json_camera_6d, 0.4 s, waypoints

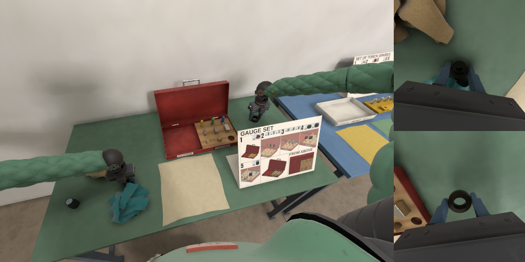R 359 -81 1018, 1 65 76, 97 -19 15, 52. L -341 249 814, 0 65 76, 97 -18 16, 39. Base. Head -14 49. Camera 793, 0 -65 -76
{"right": {"position": [0.359, -0.081, 1.018], "rotation": [-0.245, -0.731, 0.636, 0.969, -0.191, 0.154], "gripper": 0.052}, "left": {"position": [-0.341, 0.249, 0.814], "rotation": [-0.245, -0.735, 0.632, 0.969, -0.185, 0.162], "gripper": 0.039}, "base": [0.000, 0.000, 0.000], "head": [-0.249, 0.849]}

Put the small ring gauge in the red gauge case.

{"right": {"position": [0.309, -0.073, 0.979], "rotation": [-0.247, -0.731, 0.636, 0.969, -0.191, 0.156], "gripper": 0.046}, "left": {"position": [-0.341, 0.249, 0.814], "rotation": [-0.245, -0.735, 0.632, 0.970, -0.183, 0.163], "gripper": 0.033}, "base": [0.000, 0.000, 0.000], "head": [-0.249, 0.849]}
